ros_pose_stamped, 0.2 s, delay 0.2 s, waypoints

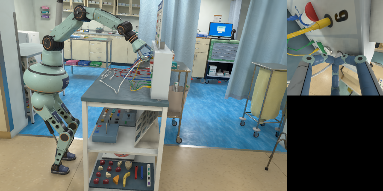R 710 -335 1100, 67 -18 -72, 38 -75 54, 1, tips 0 -10 133, 5 3 129, -9 6 133. Base. Camera 659 -1708 1336, 2 94 -33, 100 0 7
pose: {position: {x: 0.7105, y: -0.3352, z: 1.0998}, orientation: {x: 0.881, y: 0.286, z: 0.316, w: 0.205}}
gripper: {position: 0.0015}
thumb: {thumb_x: 0.0000, thumb_y: -0.0097, thumb_z: 0.1331}
index: {index_x: 0.0047, index_y: 0.0028, index_z: 0.1287}
middle: {middle_x: -0.0091, middle_y: 0.0063, middle_z: 0.1333}
base: {forward: 0.0000, left: 0.0000, turn_left: 0.000}

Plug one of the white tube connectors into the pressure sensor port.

pose: {position: {x: 0.7088, y: -0.3356, z: 1.0993}, orientation: {x: 0.881, y: 0.287, z: 0.316, w: 0.204}}
gripper: {position: 0.0000}
thumb: {thumb_x: 0.0000, thumb_y: 0.0013, thumb_z: 0.1260}
index: {index_x: -0.0013, index_y: -0.0007, index_z: 0.1242}
middle: {middle_x: 0.0040, middle_y: -0.0021, middle_z: 0.1228}
base: {forward: 0.0001, left: 0.0004, turn_left: 0.000}
